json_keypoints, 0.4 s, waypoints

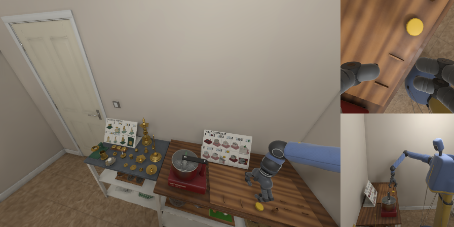R 689 -343 968, -2 0 -100, -87 -50 1, 49, tips 0 -36 159, 15 35 160, -15 35 160. Base. Camera 143 23 1760, 82 30 -50, 34 -94 -1
{"arm": {"points": [690.7, -344.0, 1087.8, 718.4, -326.3, 967.4, 658.7, -360.5, 968.3], "thumb": [0.0, -36.4, 159.1], "index": [15.2, 34.8, 159.9], "middle": [-15.2, 34.8, 159.9]}, "base": [0.0, 0.0, 0.000]}

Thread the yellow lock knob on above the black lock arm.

{"arm": {"points": [681.3, -417.7, 1002.9, 707.7, -397.4, 882.6, 651.9, -437.5, 883.3], "thumb": [0.0, -36.7, 159.1], "index": [15.2, 34.9, 159.8], "middle": [-15.2, 35.0, 159.8]}}
